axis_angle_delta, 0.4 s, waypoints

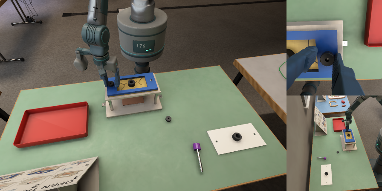R 538 -204 157, 1 0 -100, -20 -98 -1, 38. Base. Camera 1069 -74 695, -64 5 -77, 7 100 1

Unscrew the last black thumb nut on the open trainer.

position: 0.4 0.1 0.1; rotation: -0.03 0.01 1.00 16.0; gripper: 0.0
base: 0.0 0.0 0.0
